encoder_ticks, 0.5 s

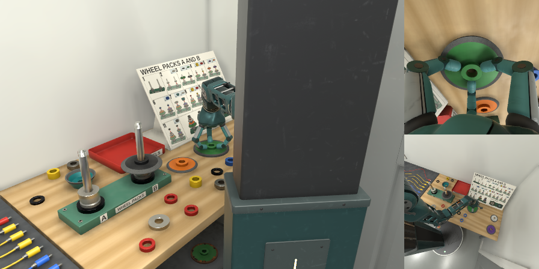R joints -18 1 88 -13 -50 -159, 436 92 7, 0 0 -100, -100 -3 0, 40, tips 0 -31 137, 23 14 137, -24 14 137. Torso joints 837. Base. Camera -628 198 541, 91 -6 -41, -7 -100 -1
1848,2056,3044,1895,1476,240,40,0,-31,137,23,14,137,-24,14,137,837,0,0,2048

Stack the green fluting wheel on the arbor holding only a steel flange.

1848,2055,3043,1894,1478,241,19,0,-14,129,5,3,125,-6,4,124,837,0,0,2048
